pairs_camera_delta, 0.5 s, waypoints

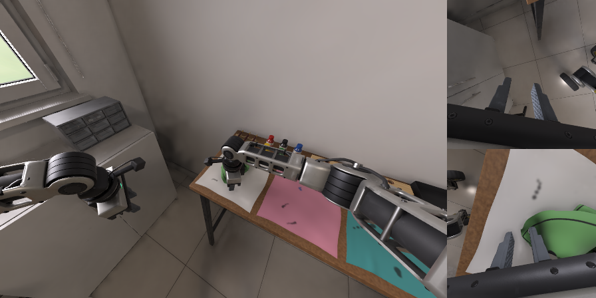R 29 144 610, -1 70 71, -12 -71 70, 27. L -267 156 441, 0 54 84, 51 72 -47, 36. Base. Head 0 42. Camera 1328, 0 -74 -67

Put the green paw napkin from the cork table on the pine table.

R: position x=-1 y=-4 z=+5 rotation rx=+0.4 ry=+0.0 rz=+0.2 grip=-10 | L: position x=-1 y=+1 z=+0 rotation rx=-0.2 ry=+0.0 rz=+0.0 | base forward=-1 left=+0 turn_left=+0.0 | head pan=-0.1 tilt=+0.0
